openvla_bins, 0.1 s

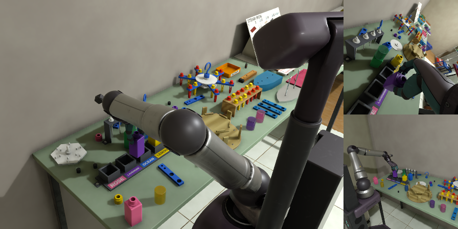R -125 83 1186, -5 82 56, 60 -43 68, 36, tips 15 19 124, 24 70 125, 7 71 125, -10 42 56, -22 42 51. Base. Camera 880, 5 -83 -56

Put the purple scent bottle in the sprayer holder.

122 131 129 128 131 131 57 128 128 128 128 128 128 128 128 128 128 128 128 128 128 128 128 128 128
